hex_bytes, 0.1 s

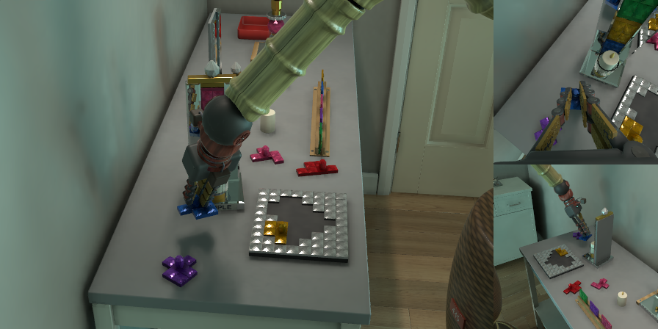R -98 776 1113, -24 86 46, 88 -1 48, 16. Base. Camera 871, 0 54 84, 100 0 0

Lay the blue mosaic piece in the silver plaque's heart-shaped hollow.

7C47E77D686F80873AFFC800800800
